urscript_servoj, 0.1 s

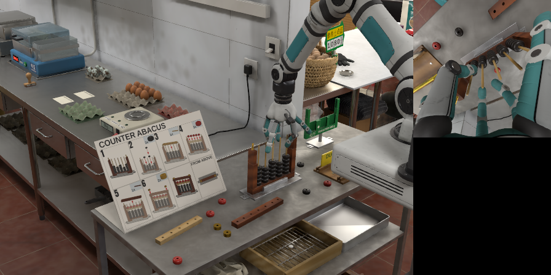R joints 7 48 95 0 37 -13, 621 -71 170, 0 0 -100, 100 10 0, 40, tips 0 -28 147, 112 -37 130, 16 22 147, -17 23 147, -112 -36 130. Torso joints 866. Base. Camera -635 1212 987, 73 -55 -41, -61 -79 0
servoj([0.1279, 0.8352, 1.6574, -0.0011, 0.6481, -0.2256])
rq_move(190)
set_thumb([0.000, -0.028, 0.147])
set_index([0.112, -0.037, 0.130])
set_middle([0.016, 0.022, 0.147])
set_ring([-0.017, 0.023, 0.147])
set_little([-0.112, -0.036, 0.130])
set_torso([0.866])
set_base([0.000, 0.000, 0.0000])

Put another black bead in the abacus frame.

servoj([0.1418, 0.7143, 1.7541, -0.0024, 0.6732, -0.3432])
rq_move(189)
set_thumb([0.000, -0.028, 0.146])
set_index([0.113, -0.037, 0.129])
set_little([-0.113, -0.036, 0.129])
